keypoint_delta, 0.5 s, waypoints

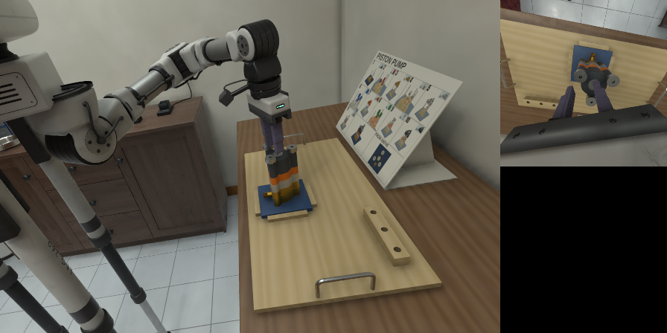R 4 301 580, 1 100 0, -42 0 91, 34. Base. Camera 504, -9 52 85, 99 17 0

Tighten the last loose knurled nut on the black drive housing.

R489524492498500500497500500
